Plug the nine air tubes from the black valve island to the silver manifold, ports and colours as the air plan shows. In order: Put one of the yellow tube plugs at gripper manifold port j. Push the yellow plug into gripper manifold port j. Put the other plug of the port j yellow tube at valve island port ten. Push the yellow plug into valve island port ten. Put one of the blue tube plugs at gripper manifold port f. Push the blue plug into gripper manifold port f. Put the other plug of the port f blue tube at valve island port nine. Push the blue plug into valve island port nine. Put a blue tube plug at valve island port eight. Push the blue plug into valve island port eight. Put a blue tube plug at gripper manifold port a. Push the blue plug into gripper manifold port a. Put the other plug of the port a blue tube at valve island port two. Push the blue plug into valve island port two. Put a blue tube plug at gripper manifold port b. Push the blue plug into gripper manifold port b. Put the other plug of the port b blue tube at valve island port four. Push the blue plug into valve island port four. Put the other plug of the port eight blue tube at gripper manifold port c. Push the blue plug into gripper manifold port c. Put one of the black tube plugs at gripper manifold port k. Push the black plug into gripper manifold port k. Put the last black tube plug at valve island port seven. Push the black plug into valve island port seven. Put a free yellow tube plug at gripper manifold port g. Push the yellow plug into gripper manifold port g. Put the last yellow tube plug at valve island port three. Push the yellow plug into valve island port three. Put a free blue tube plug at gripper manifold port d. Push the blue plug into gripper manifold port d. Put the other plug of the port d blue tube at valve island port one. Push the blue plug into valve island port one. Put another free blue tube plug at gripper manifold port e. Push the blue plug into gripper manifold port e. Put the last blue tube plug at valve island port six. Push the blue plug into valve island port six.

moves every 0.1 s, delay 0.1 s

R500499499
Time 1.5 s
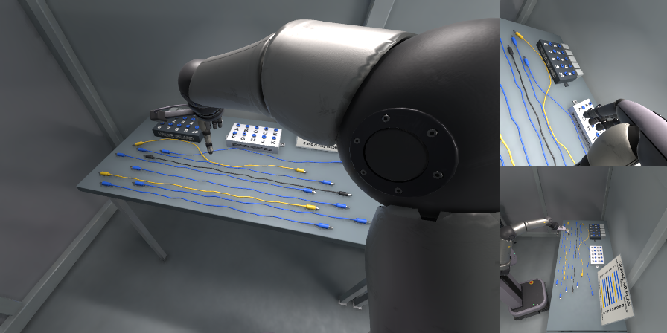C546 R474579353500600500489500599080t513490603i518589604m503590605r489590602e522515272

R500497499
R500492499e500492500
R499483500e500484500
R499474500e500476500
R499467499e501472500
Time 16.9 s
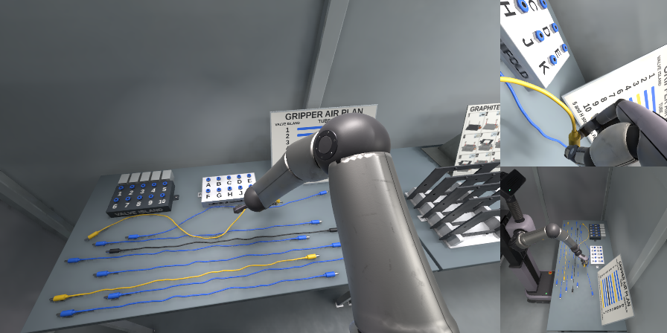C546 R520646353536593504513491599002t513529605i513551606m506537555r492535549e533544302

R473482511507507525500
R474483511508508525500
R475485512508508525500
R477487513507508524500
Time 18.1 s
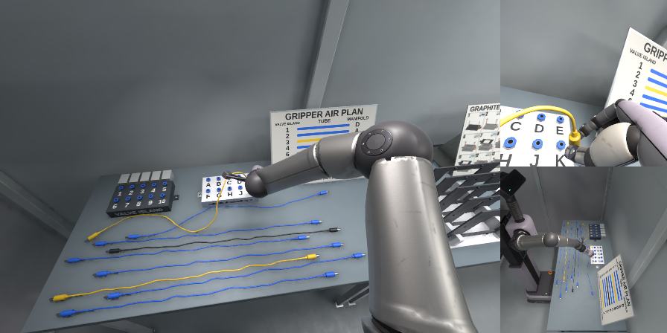C546 R497637367463589527546493589002t513529605i513551606m506537555r492535549e549551304

R486507516507507522500
R488513516506506520500t501507498
R491518514505505516500
R494521512504503511500
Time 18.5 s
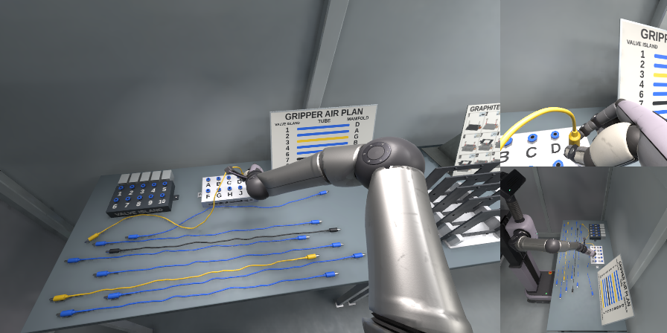C546 R492638372448578535553497585002t513529605i513551606m506537555r492535549e552558306

R497516507502502507500
hold
hold
hold
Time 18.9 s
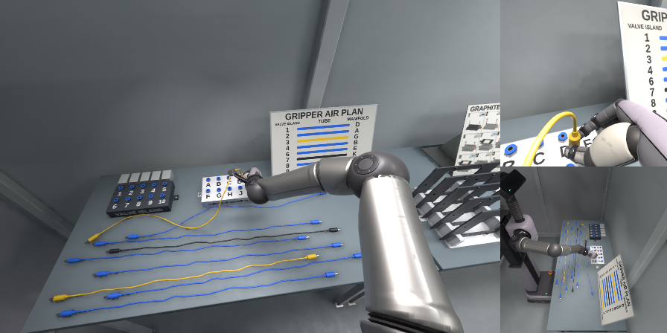C546 R491643375441571539555500583002t513529605i513551606m506537555r492535549e552566308

R499500499
hold
hold
hold
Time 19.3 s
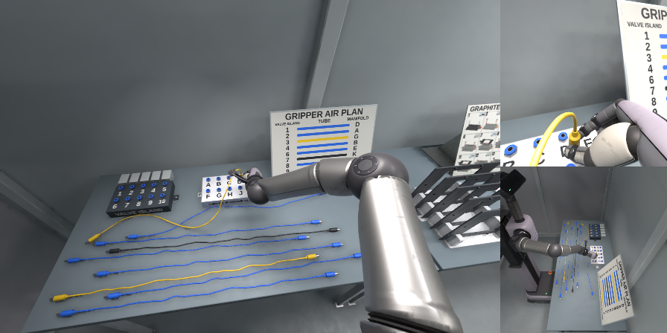C546 R491644375441571539555501583002t513529605i513551606m506537555r492535549e552566308

hold
hold
hold
R497509499500500498500
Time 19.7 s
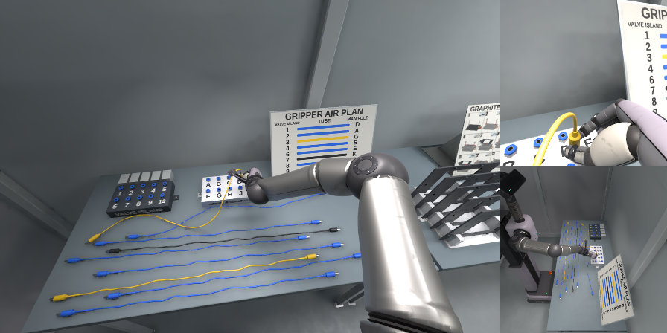C546 R491644375441571539555501583002t513529605i513551606m506537555r492535549e552566308

R495518499500500497500
R494521499
R495516499500500498500
R498511499
